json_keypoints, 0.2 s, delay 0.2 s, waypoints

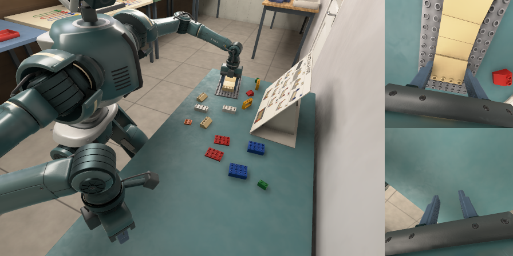R 269 -421 151, 0 0 -100, 77 -64 0, 39. L 453 481 28, 0 -1 -100, 100 -4 0, 63. Base. Camera 445 -595 632, -12 74 -66, 98 21 5
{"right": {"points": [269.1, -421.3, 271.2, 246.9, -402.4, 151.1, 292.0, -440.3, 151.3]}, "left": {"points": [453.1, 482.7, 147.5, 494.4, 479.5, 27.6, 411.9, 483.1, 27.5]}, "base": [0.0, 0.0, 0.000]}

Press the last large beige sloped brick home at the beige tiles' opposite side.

{"right": {"points": [269.6, -421.1, 270.3, 246.9, -401.5, 150.4, 292.0, -439.4, 150.2]}, "left": {"points": [453.8, 482.9, 149.6, 490.8, 479.2, 29.5, 416.4, 483.1, 29.6]}, "base": [-0.1, 0.0, 0.000]}
